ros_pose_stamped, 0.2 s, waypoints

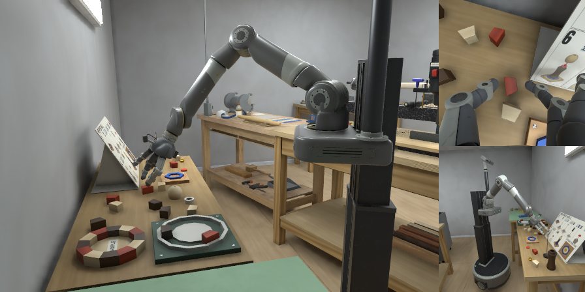R 743 13 944, 45 31 -84, 62 -78 4, 54, tips 0 -39 176, 30 124 157, 0 38 179, -30 124 157. Base. Camera 156 1220 1366, 22 -95 -22, -97 -22 -2
pose: {position: {x: 0.7435, y: 0.0134, z: 0.9440}, orientation: {x: -0.903, y: -0.322, z: -0.276, w: 0.075}}
gripper: {position: 0.0542}
thumb: {thumb_x: 0.0000, thumb_y: -0.0394, thumb_z: 0.1760}
index: {index_x: 0.0303, index_y: 0.1244, index_z: 0.1570}
middle: {middle_x: 0.0000, middle_y: 0.0380, middle_z: 0.1786}
ring: {ring_x: -0.0303, ring_y: 0.1244, ring_z: 0.1570}
base: {forward: 0.0000, left: 0.0000, turn_left: 0.000}

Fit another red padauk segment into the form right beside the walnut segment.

pose: {position: {x: 0.7446, y: 0.0126, z: 0.9318}, orientation: {x: -0.898, y: -0.334, z: -0.275, w: 0.079}}
gripper: {position: 0.0327}
thumb: {thumb_x: 0.0000, thumb_y: -0.0275, thumb_z: 0.1761}
index: {index_x: 0.0303, index_y: 0.1246, index_z: 0.1569}
middle: {middle_x: 0.0000, middle_y: 0.0250, middle_z: 0.1786}
ring: {ring_x: -0.0303, ring_y: 0.1240, ring_z: 0.1574}
base: {forward: -0.0001, left: 0.0000, turn_left: 0.000}
